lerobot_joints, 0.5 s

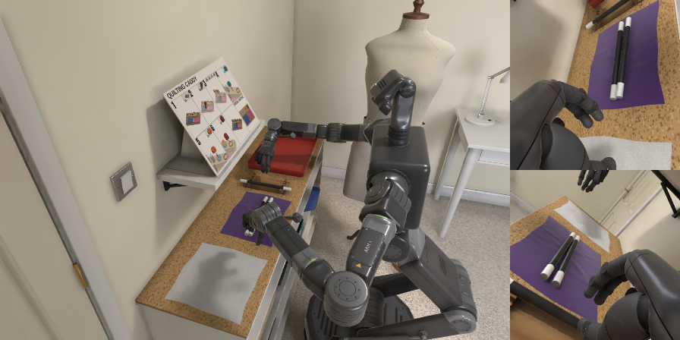R joints 60 42 -48 66 119 -80 -79, 535 -206 92, 0 39 -92, 1 92 39, 23, tips 15 28 124, 24 66 125, 7 66 125, -10 40 66, -22 40 59. L joints 47 76 -42 121 90 -54 -25, 421 260 136, 17 0 -98, -49 86 -9, 44, tips 15 -17 124, 24 -76 126, 6 -76 125, -10 -40 67, -22 -39 59. Torso joints 250. Base. Camera 124 1058 961, 29 -79 -55, -94 -33 -3
{"right_j1.pos": 60.2, "right_j2.pos": 42.1, "right_j3.pos": -47.8, "right_j4.pos": 66.0, "right_j5.pos": 118.8, "right_j6.pos": -80.4, "right_j7.pos": -78.8, "right_grip.pos": 23, "right_thumb_x.pos": 15.3, "right_thumb_y.pos": 28.2, "right_thumb_z.pos": 124.0, "right_index_x.pos": 23.7, "right_index_y.pos": 65.7, "right_index_z.pos": 125.1, "right_middle_x.pos": 6.6, "right_middle_y.pos": 65.7, "right_middle_z.pos": 124.9, "right_ring_x.pos": -10.1, "right_ring_y.pos": 40.2, "right_ring_z.pos": 66.2, "right_little_x.pos": -21.6, "right_little_y.pos": 39.6, "right_little_z.pos": 59.1, "left_j1.pos": 47.1, "left_j2.pos": 76.0, "left_j3.pos": -42.2, "left_j4.pos": 121.4, "left_j5.pos": 90.0, "left_j6.pos": -54.2, "left_j7.pos": -24.6, "left_grip.pos": 46, "left_thumb_x.pos": 15.3, "left_thumb_y.pos": -17.4, "left_thumb_z.pos": 124.4, "left_index_x.pos": 23.8, "left_index_y.pos": -76.4, "left_index_z.pos": 125.6, "left_middle_x.pos": 6.0, "left_middle_y.pos": -76.4, "left_middle_z.pos": 125.3, "left_ring_x.pos": -9.7, "left_ring_y.pos": -40.3, "left_ring_z.pos": 66.5, "left_little_x.pos": -21.6, "left_little_y.pos": -38.8, "left_little_z.pos": 59.3, "t1.pos": 250.4, "forward.pos": 0.0, "left.pos": 0.0, "turn_left.pos": 0.0}

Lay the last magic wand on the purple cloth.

{"right_j1.pos": 58.2, "right_j2.pos": 36.9, "right_j3.pos": -49.2, "right_j4.pos": 60.6, "right_j5.pos": 117.0, "right_j6.pos": -80.1, "right_j7.pos": -84.5, "right_grip.pos": 24, "right_thumb_x.pos": 15.2, "right_thumb_y.pos": 28.3, "right_thumb_z.pos": 123.9, "right_index_x.pos": 23.5, "right_index_y.pos": 66.3, "right_index_z.pos": 125.0, "right_middle_x.pos": 6.6, "right_middle_y.pos": 65.7, "right_middle_z.pos": 124.9, "right_ring_x.pos": -10.2, "right_ring_y.pos": 39.8, "right_ring_z.pos": 65.8, "right_little_x.pos": -21.2, "right_little_y.pos": 39.5, "right_little_z.pos": 58.4, "left_j1.pos": 47.1, "left_j2.pos": 76.0, "left_j3.pos": -42.2, "left_j4.pos": 121.4, "left_j5.pos": 90.0, "left_j6.pos": -54.2, "left_j7.pos": -24.6, "left_grip.pos": 46, "left_thumb_x.pos": 15.2, "left_thumb_y.pos": -17.3, "left_thumb_z.pos": 124.3, "left_index_x.pos": 23.8, "left_index_y.pos": -76.5, "left_index_z.pos": 125.6, "left_middle_x.pos": 5.8, "left_middle_y.pos": -76.1, "left_middle_z.pos": 125.3, "left_ring_x.pos": -9.8, "left_ring_y.pos": -40.5, "left_ring_z.pos": 66.2, "left_little_x.pos": -21.4, "left_little_y.pos": -38.8, "left_little_z.pos": 59.2, "t1.pos": 250.6, "forward.pos": -0.1, "left.pos": 0.2, "turn_left.pos": 0.0}
